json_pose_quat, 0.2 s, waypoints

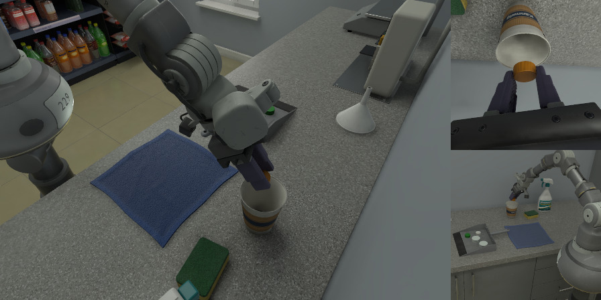R 628 -389 1072, 49 -21 -85, 39 92 0, 32. Camera 521 -688 1440, 10 71 -70, 99 -14 0
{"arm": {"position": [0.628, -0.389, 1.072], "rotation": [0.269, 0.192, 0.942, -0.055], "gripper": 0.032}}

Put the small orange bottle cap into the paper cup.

{"arm": {"position": [0.634, -0.392, 1.023], "gripper": 0.027}}
